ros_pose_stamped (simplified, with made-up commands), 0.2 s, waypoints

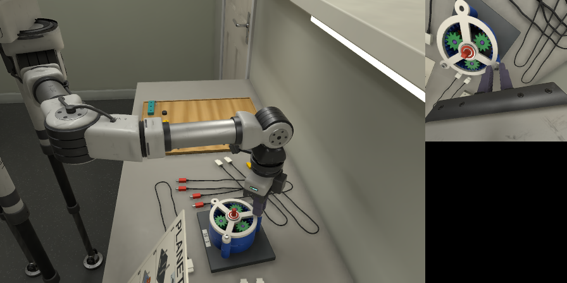R 766 -328 94, 0 -1 -100, 61 79 -1, 15. Base. Camera 587 -802 641, 11 80 -59, 99 -12 2
pose: {position: {x: 0.7660, y: -0.3277, z: 0.0936}, orientation: {x: 0.323, y: 0.946, z: -0.006, w: 0.003}}
gripper: {position: 0.0149}
base: {forward: 0.0000, left: 0.0000, turn_left: 0.000}

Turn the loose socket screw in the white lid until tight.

pose: {position: {x: 0.7667, y: -0.3281, z: 0.0932}, orientation: {x: 0.712, y: 0.702, z: -0.002, w: 0.005}}
gripper: {position: 0.0000}
base: {forward: -0.0004, left: 0.0000, turn_left: 0.000}
